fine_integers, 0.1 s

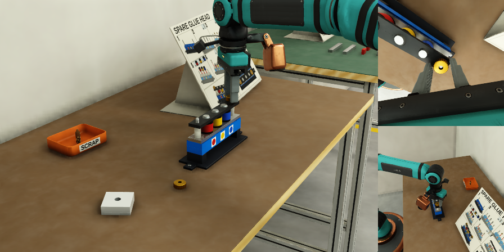R 503 -371 124, 0 0 -100, 53 -85 0, 35. Camera 205 878 573, 29 -87 -39, -95 -31 -1
50344,-37094,12403,-30145,-8708,-45,3480

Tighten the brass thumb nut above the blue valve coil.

50302,-37084,12402,-26059,-17488,38,3429
